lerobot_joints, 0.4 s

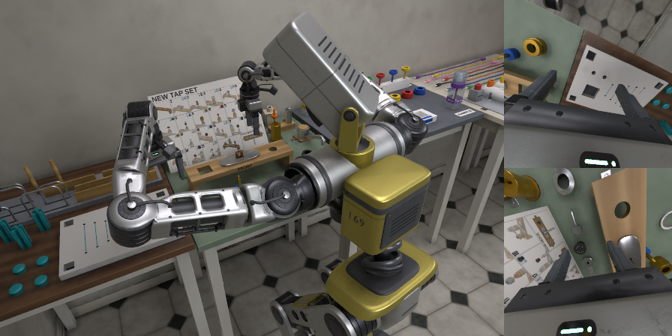R joints 112 6 -113 57 -60 87 -29, 542 -41 930, 0 0 -100, -96 26 0, 68. L joints 136 76 -114 107 107 -107 32, 360 380 981, 0 0 -100, 0 100 0, 110. Torso joints 286. Base. Camera -441 565 1535, 71 -42 -56, -56 -83 -8
{"right_j1.pos": 112.5, "right_j2.pos": 5.7, "right_j3.pos": -112.8, "right_j4.pos": 56.5, "right_j5.pos": -60.1, "right_j6.pos": 86.7, "right_j7.pos": -29.4, "right_grip.pos": 62, "left_j1.pos": 136.3, "left_j2.pos": 76.2, "left_j3.pos": -113.6, "left_j4.pos": 107.5, "left_j5.pos": 106.8, "left_j6.pos": -107.2, "left_j7.pos": 31.8, "left_grip.pos": 100, "t1.pos": 285.6, "forward.pos": 0.0, "left.pos": 0.0, "turn_left.pos": 0.0}

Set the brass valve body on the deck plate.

{"right_j1.pos": 112.2, "right_j2.pos": 7.3, "right_j3.pos": -112.8, "right_j4.pos": 55.7, "right_j5.pos": -60.7, "right_j6.pos": 87.3, "right_j7.pos": -33.1, "right_grip.pos": 59, "left_j1.pos": 136.2, "left_j2.pos": 76.1, "left_j3.pos": -113.6, "left_j4.pos": 107.4, "left_j5.pos": 106.8, "left_j6.pos": -107.2, "left_j7.pos": 31.9, "left_grip.pos": 100, "t1.pos": 285.6, "forward.pos": 0.0, "left.pos": 0.0, "turn_left.pos": 0.0}
